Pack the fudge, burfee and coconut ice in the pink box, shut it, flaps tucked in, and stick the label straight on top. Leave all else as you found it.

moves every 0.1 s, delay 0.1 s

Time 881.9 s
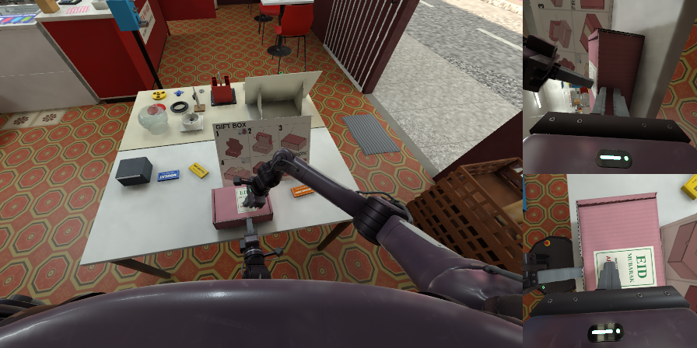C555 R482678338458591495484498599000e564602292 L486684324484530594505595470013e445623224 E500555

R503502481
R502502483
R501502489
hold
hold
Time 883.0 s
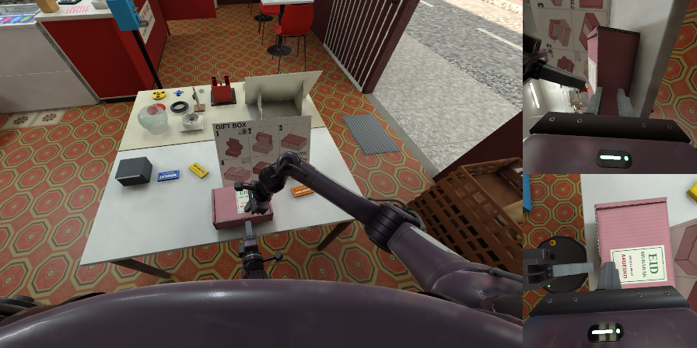C555 R484671331458591496484497599000e572604288 L485683319484533593505594467034e442622220 E500555

R541484509508500501540 L477487483490500499540
R546487509509500501540 L474486485489499498540
R546487509509500502540 L472485487489499498533
R545488509508500502540 L474486488490500498500
R542488509508500501540 L478488490491500498500
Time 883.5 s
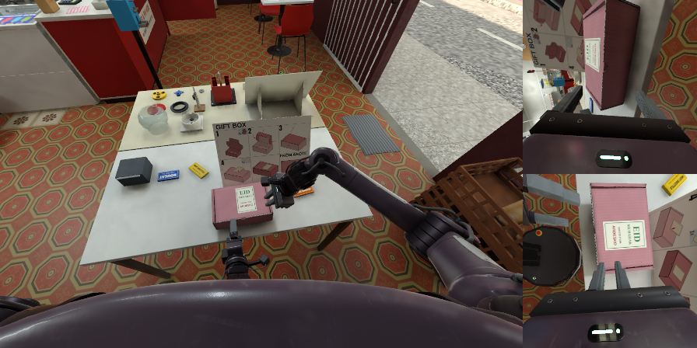C555 R508661336456589511484481597032e596598278 L471675310485552584508585449110e422616210 E500555

R533491507507500501540 L481490492493500499500
R524493504505500501540 L485492493495500499500
R512497501502500500540 L491495496497500500500
R503499501501500500528 L497498498
R499500500500500500500
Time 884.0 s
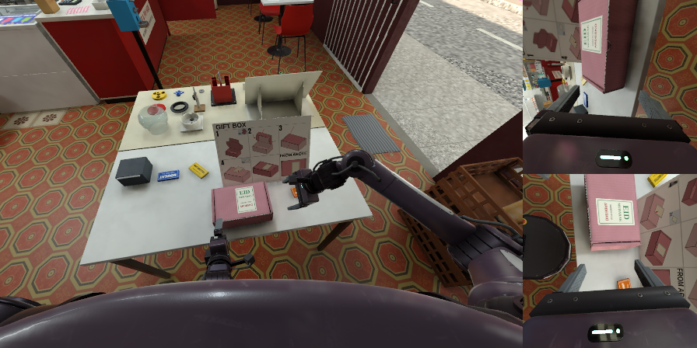C555 R522658339455587518484472595104e604595272 L463671307486561578509579440110e415613208 E500555

R499499499
hold
hold
hold
hold
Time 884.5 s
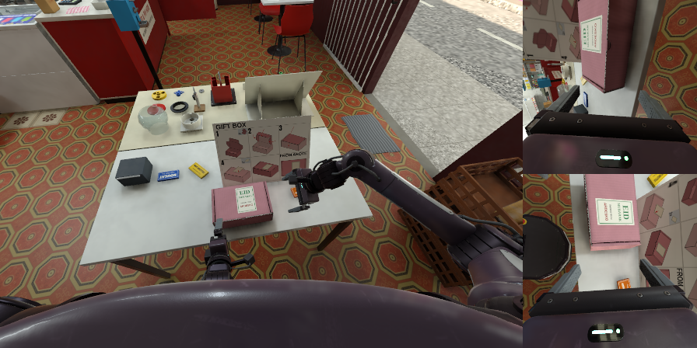C555 R522658339454587518484472595110e604595272 L463671307486561578509579440110e416613208 E500555

hold
hold
hold
hold
hold
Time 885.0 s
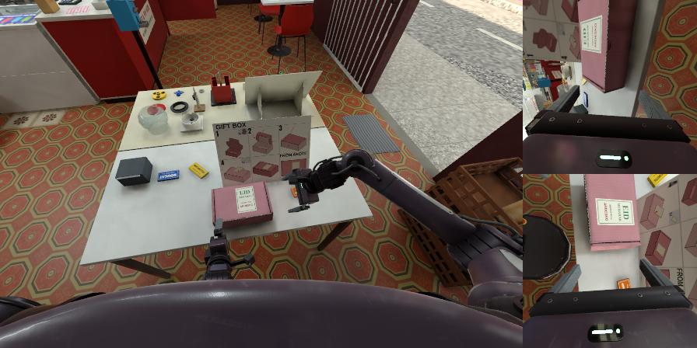C555 R522658339454587518484472595110e604595272 L463671307486561578509579440110e416613208 E500555

done
